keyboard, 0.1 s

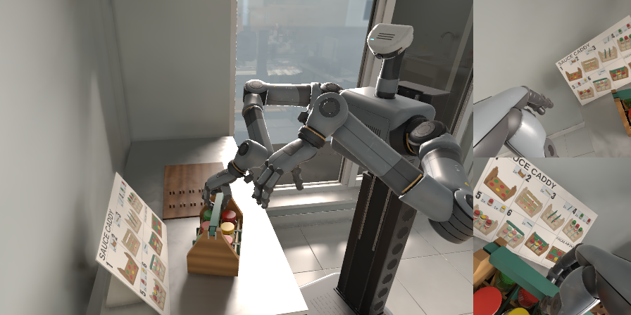R -51 621 873, -1 100 0, -100 -1 6, 17, tips 17 29 123, 25 63 125, 6 63 124, -13 42 57. L 113 413 647, 0 100 0, 90 0 43, 96, tips 17 13 122, 29 -106 123, 6 -107 125, -18 -107 121. Camera 811, 1 45 89, 100 -2 0

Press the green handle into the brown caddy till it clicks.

R> f2 x15
